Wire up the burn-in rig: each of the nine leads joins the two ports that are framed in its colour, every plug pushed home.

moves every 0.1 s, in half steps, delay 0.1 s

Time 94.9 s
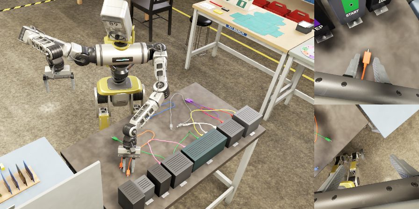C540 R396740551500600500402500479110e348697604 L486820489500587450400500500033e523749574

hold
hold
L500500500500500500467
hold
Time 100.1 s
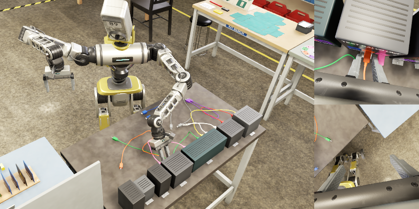C540 R396741551500600500402500479110e348697604 L533807503532587462425499434026e552736581

L522444575497524497500e584452559
L541452592497536497500
L551462597497544497500
L555466596495550497500
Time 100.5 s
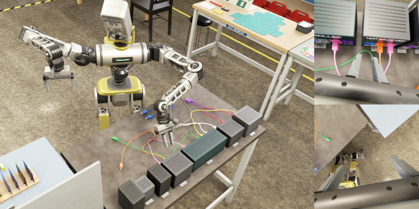C540 R396740551500600500402500479110e348697604 L540795522524585453411500454026e574726598

L554470594495552497500
L553472590495554497500
L550472587493556498500
L546472584494556500500
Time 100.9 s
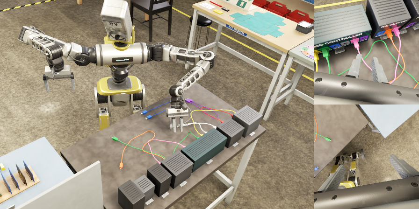C540 R396740551500600500402500479110e348697604 L551788541505582443400500492026e590727629

L545474580494556500500
L544474576494554500500
L543474574494554500500
L544474576494554502500
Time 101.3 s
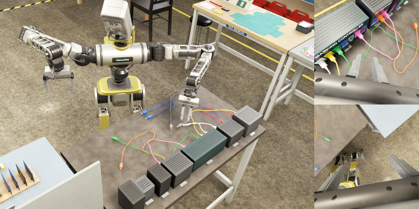C540 R396740551500600500402500479110e348697604 L559783556484579441403500526026e593733652

L546474577492554502500
L545472580493556504500
L546472584495556504500e480532549
L550470589495556504500
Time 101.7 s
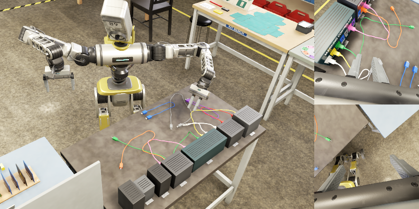C540 R396740551500600500402500479110e348697604 L569777572460576448421500561026e588740672

L551468593496554506500
L552468595497550505500
L551470593499544504500
L544474578499534503500
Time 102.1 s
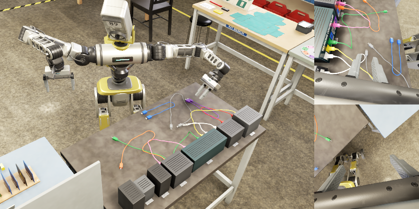C540 R396741551500600500402500479110e348697604 L580770592441572464448501586026e586744677

L534480560501524502500
L523490537502514499500
L509496516
hold
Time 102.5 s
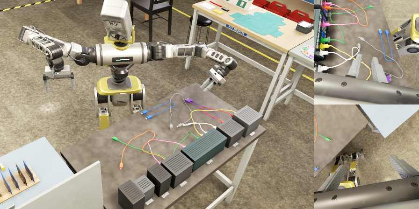C540 R396740551500600500402500479110e348697604 L586767603435571472462501592026e585745678

hold
hold
B500500502
B500500508
B500500516
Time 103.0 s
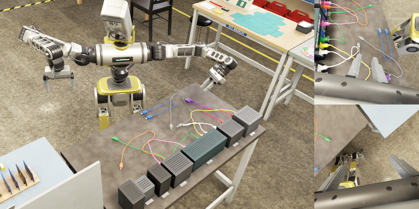C540 R396740551500600500402500479110e348697604 L586766603435571472462501592026e585744678

B500500525
R502500499 Le501508496 B500500533
B500500540
L501500502 B500500547
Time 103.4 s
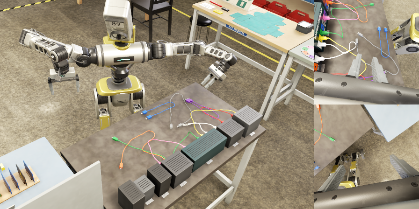C540 R406740545500600500405500469110e353696593 L590766616438571466453501588026e582745690

B500500554
L501500502 B500500560
B500500565
R502500499 B500500570
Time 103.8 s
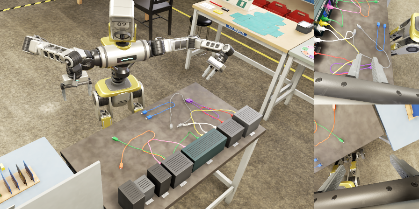C540 R422741538500600500410500456110e361696580 L593766635444571458440501580026e575746705

B500500575
B500500579
L501500502 B500500582
B500500583
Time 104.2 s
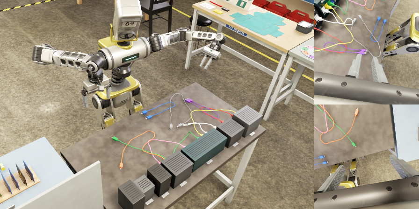C540 R448741532500600500423500437110e378696559 L592766665455571446424501565026e560746728

B500500584
B500500585
B500500585
B500500583
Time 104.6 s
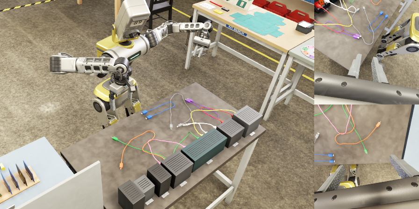C540 R477741532500600500441500419110e403696541 L584766698470571436410501544026e537746750

B500500581
B500500579
B500500575
B500500571
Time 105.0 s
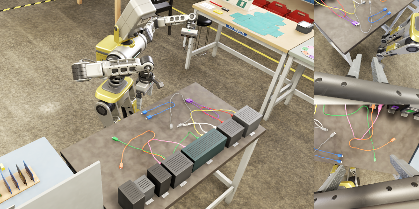C540 R504741539500600500462500408110e430696530 L568766725486571431402501521026e510746765

B500500566
B500500560
L501500497 B500500554
B500500547
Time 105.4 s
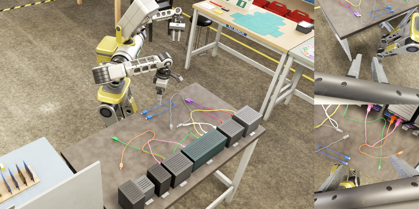C540 R526741550500600500482500402110e458696526 L550766746501571430400501500026e481746773

B500500540
R499500498 B500500533
B500500525
B500500517
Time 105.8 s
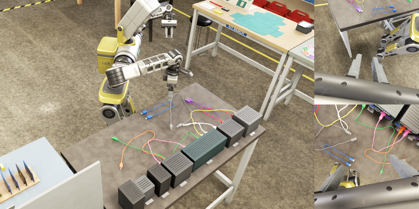C540 R535741557500600500492500400110e471696526 L539766754508571430401501490026e468746775

R497500499 L501500497 B500500508
hold
hold
hold
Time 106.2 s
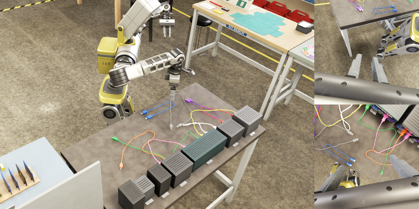C540 R536740558500600500493500400110e472697526 L538766755509571430401501488026e466745775

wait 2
R499500498500498500500
R496502495498496501500
R493502492499492503500e494498502
R490504489497486503500e490494503
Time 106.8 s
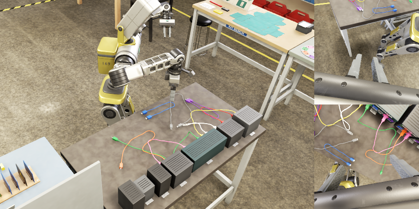C540 R536741557500600500495500400110e472697526 L538766755508571430401501489026e466745775

R486504483495480504500e486494502
R482506478496476506500e484496503
R479506475496472506500e482496504
R477508474494468508500e478496503
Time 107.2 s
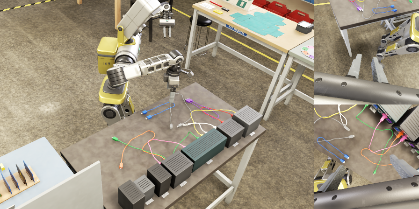C540 R533742554497600497508497400110e469696527 L538767755508571430401501489026e466745775

R472508471495464510500e476496504
R466510467497462511500e472498503
R461510464498458513500e468498504
R457512466499456515500e465500503
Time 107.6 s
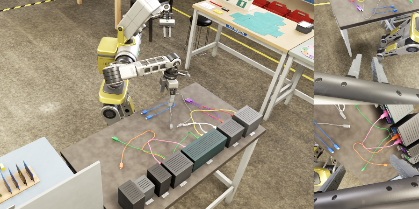C540 R527743548492599493534496406110e464696527 L538766755508571430401501489026e466745775

R455514466501452516500e466502505
R451514466505450515500e461506504
R447516467508448516500e459506505
R445518467510448518500e459508505
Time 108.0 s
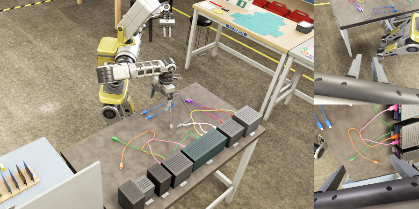C540 R517746540484598490564502423110e456697528 L538767755508571430401501489026e466746775

R443522473514446518500e460512507
R442524477519444519500e459516505
R441524479520444517500e459518505
R442526483524444515500
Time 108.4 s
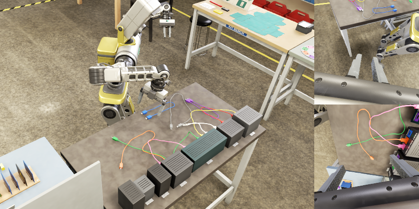C540 R505751534475597492587519455110e447699529 L538767755508571430401501489026e466746775

R442528491528444514500
R446530495530444513500
R447530498531444511500e466530505
R451532504532446508500e465536503
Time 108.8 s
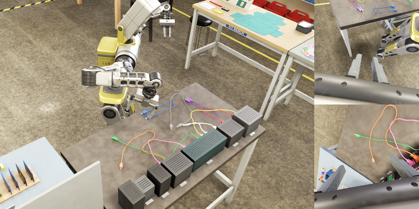C540 R493757532467595500594533498110e439704530 L538766755508571430401501489026e466745775

R456532506533448506500e470532504
R459532509535450503500e474530504
R464530512534452501500e473536502
R467528515534456500500e476534504
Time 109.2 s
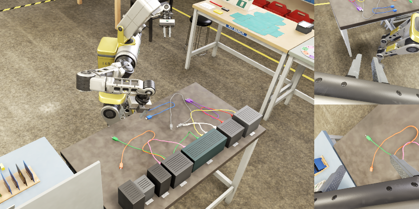C540 R483764533462592509586531541110e432711531 L538766755508571430401501489026e466745775

R471528516531460498500e480528504
R475526514528462497500e480528504
R480522515526466496500e487524504
R483518514524470496500e490520503
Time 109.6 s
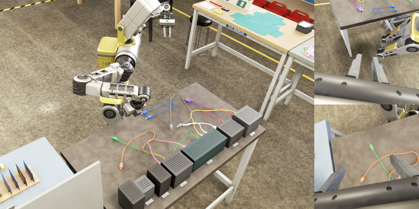C540 R477770536459589518569517571110e427718532 L538766755508571430401501489026e466745775

R485516513520476498500e494518502
R489512510516480497500e494516502
R492510507512486498500e496512501
R496506506508490498500e498510501
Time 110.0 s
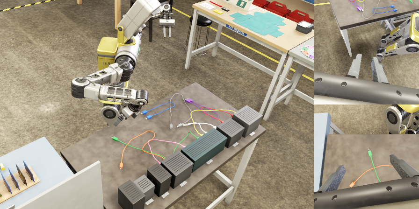C540 R473774539457587524553502585110e425722533 L538766755508571430401501489026e466746775

hold
hold
hold
R498524501500500500460e503478503
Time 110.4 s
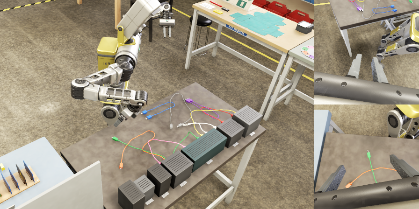C540 R473774540457587525550500587110e425723533 L538766755508571430401501489026e466745775

R496554501500500500460e509458503
R493584504500500500460e520466496
R491604505500500500463e520494485
R489614506
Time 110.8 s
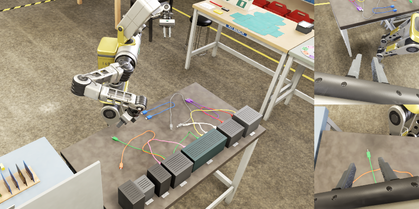C540 R472788541456586525550500587036e428718532 L538766755508571430401501489026e466745775

R487610506
R486586509
R484558509
R489528506
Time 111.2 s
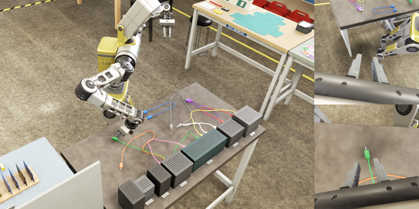C540 R469808542456586525550500586033e434720527 L538766755508571430401501489026e466745775

hold
R502500499
hold
R499504503
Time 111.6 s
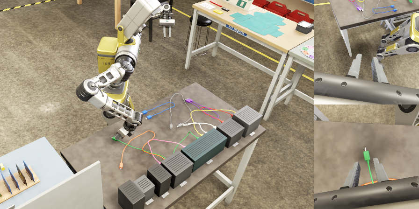C540 R468811543456586525550500586033e434720527 L538766755508571430401501489026e466745775

R490518508
R481534513
R479538513
R482534510e505512496
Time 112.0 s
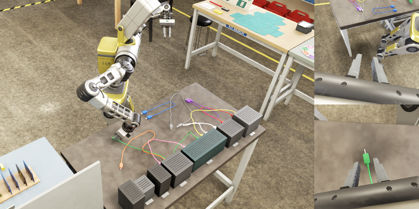C540 R465815544456586525550500586033e435720527 L538766755508571430401501489026e466745775

R488524508e501510497
R493516504
hold
hold
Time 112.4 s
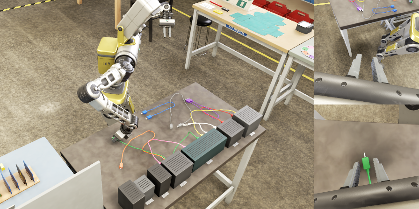C540 R463820546456587525550500586033e437721526 L538766755508571430401501489026e466746775

R500500500
R500500500500502500467
hold
hold
hold
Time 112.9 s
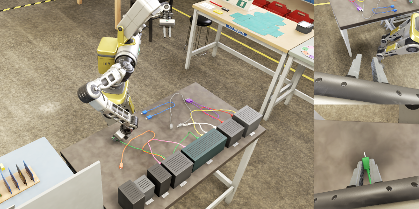C540 R463820546457587525551500586015e436721526 L538766755508571430401501489026e466746775

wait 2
R501478497500502500500
R502456493500508500500
R505444484500526500500
R508446474502544499500
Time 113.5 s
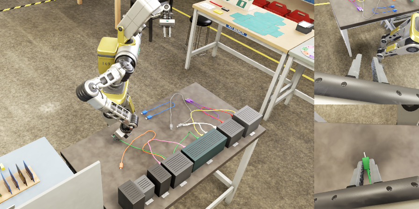C540 R463814545458587527555500584015e431718529 L538766755508571430401501489026e466746775

R512452465502556499500e459492530
R515462461500562500500e464498526
R516470459501564502500e477502518
R516478459501564502500
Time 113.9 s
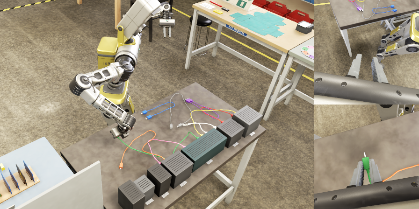C540 R465805538471587541581500559015e425717534 L538766755509571430401501489026e466745775

R516482459500562500500
R514486460500562500500
R515490461500564500500
R515494461500564500500
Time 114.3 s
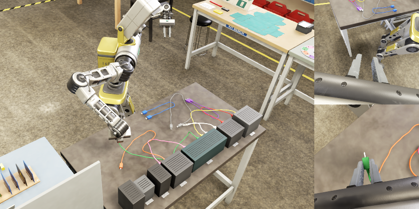C540 R469801530492586550599500516015e422717537 L538766755508571430401501489026e466746775

R515494461500564500500
R515494463500562500500
R513496464500562500500
R513498464500564500500
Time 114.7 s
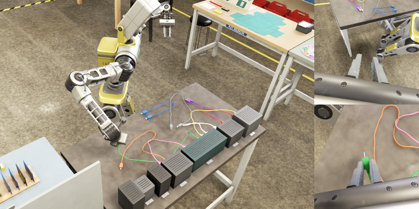C540 R472800521516586548595500469015e419718540 L538766755508571430401501489026e466746775

R513498462500564500500
R515500463500564500500
R515500463500564500500
R515500463500562500500
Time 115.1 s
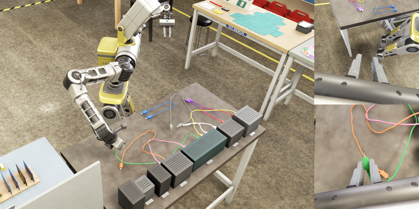C540 R475799513538586534566500425015e415718544 L538766755508571430401501489026e466746775

R513500462500562500500
R515500461500564500500
R515502461500564500500e504474505
R515502461500564500500
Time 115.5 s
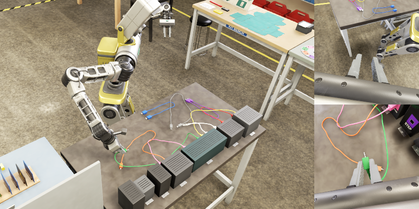C540 R478799504549586513525500403015e414714546 L538766755508571430401501489026e466745775

R517504461500564500500
R516504459500564500500
R517506456500564500500
R519506454500564500500
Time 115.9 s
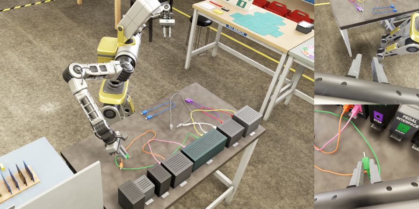C540 R481800496550586489478500402015e419707544 L538766755508571430401501489026e466745775

R519510450500564500500
R521514447501562502500
R524522444500556500500
R527530443500546500500
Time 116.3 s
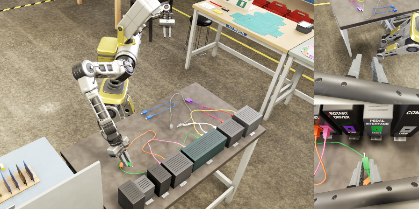C540 R485802486541586471441500419015e433699537 L538766755509571430401501489026e466745775

R526534451500528500500
R522532463
R514518479
R504506494500500500500
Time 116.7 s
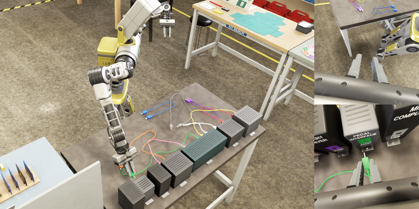C540 R491809476533586463425500434015e449700528 L538766755508571430401501489026e466745775

hold
hold
R501496491
R503494482497500499500
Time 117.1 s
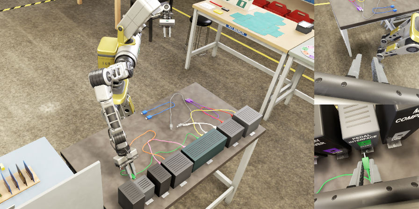C540 R491810475533586462425500434015e450701527 L538766755508571430401501489026e466745775

R506496481
R510500484
R514500485
R516500484
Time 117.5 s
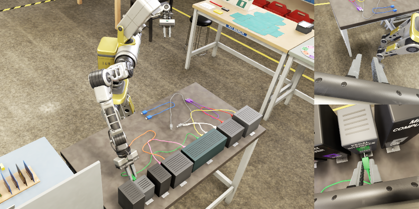C540 R493809471534586462425500434015e451703526 L538766755508571430401501489026e466745775

R515500482
R517498482
R518498479
R518498479e500514494
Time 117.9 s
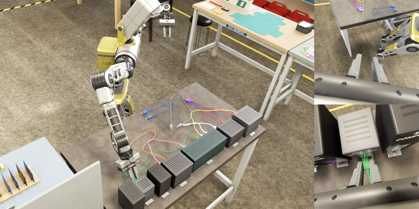C540 R495809469533586462425500434015e453704525 L538766755508571430401501489026e466745775

R520498477
R520498477
R511498488
R506498492
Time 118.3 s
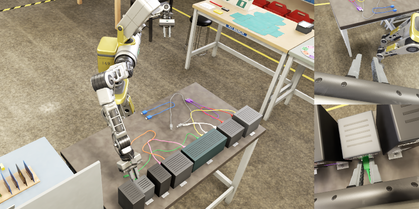C540 R496809468532587463425500434015e453705524 L538767755509571430401501489026e466745775

R501498497
R499498503
R499498503
hold
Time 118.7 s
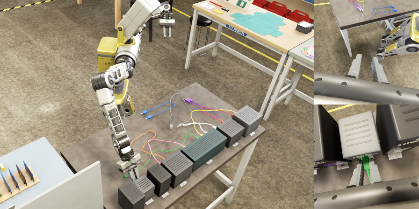C540 R496809468534586462425500434015e452705525 L538766755509571430401501488026e466745775

hold
R499498503500500500511
hold
hold
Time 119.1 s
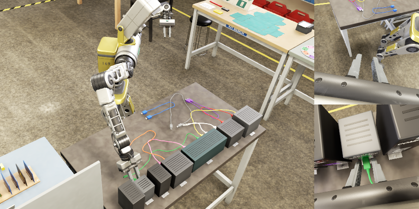C540 R496809468534586462425500434026e452705525 L538766755508571430401501489026e466745775

hold
R497490505
R492470515
R494452532500490500500
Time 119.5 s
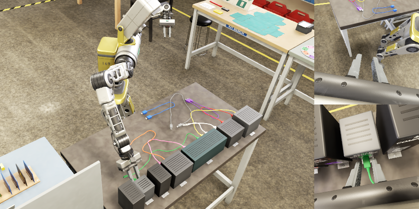C540 R495807469534586462425500434026e452704525 L538766755508571430401501489026e466745775

R502442550497474499500
R513444559496458495500
R522454562496448495500
R530464560498442494500 L503502489500498500507
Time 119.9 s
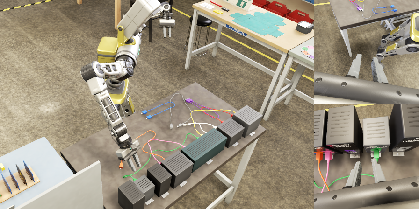C540 R497795481545584470445500416026e436699535 L538766755508571430401501489026e466745775

R531468555498440494500 L508508468500496500500
R529470551498440492500e442560515 L514516441503490501500
R527472550498440492500e461556509 L521522415504482501500
R526472548500438494500e477552499 L525526397504476501500
